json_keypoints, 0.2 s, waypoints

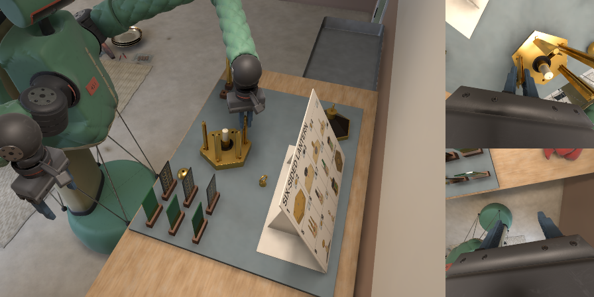R 272 -608 274, 0 0 -100, -28 -96 0, 72. L 705 -230 137, 0 0 -100, -98 -18 0, 13. Base. Camera 673 -1023 918, -4 66 -75, 100 2 -3
{"right": {"points": [271.8, -607.8, 393.5, 284.9, -563.5, 273.6, 259.4, -652.1, 273.5]}, "left": {"points": [704.6, -229.5, 256.9, 688.3, -232.8, 136.9, 721.1, -226.8, 136.9]}, "base": [0.0, 0.0, 0.000]}

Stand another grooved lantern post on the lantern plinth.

{"right": {"points": [271.7, -607.7, 393.5, 284.9, -563.4, 273.5, 259.4, -652.1, 273.5]}, "left": {"points": [704.6, -229.5, 256.4, 679.8, -234.3, 136.4, 729.3, -225.4, 136.4]}}
